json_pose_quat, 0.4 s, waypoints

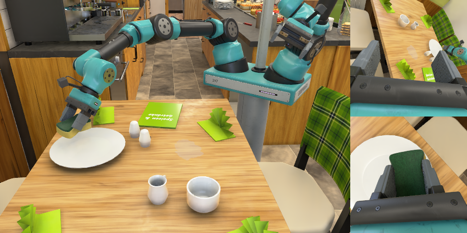R 974 -216 873, 71 -3 -70, 8 -99 12, 46. L 463 269 1091, 95 8 -29, 20 -88 43, 94. Camera 1418 538 1305, -71 -54 -45, -61 80 -1
{"right": {"position": [0.974, -0.216, 0.873], "rotation": [0.040, 0.920, 0.058, 0.385], "gripper": 0.046}, "left": {"position": [0.463, 0.269, 1.091], "rotation": [0.115, 0.773, 0.218, 0.584], "gripper": 0.094}}

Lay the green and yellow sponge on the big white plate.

{"right": {"position": [0.976, -0.216, 0.833], "gripper": 0.044}}
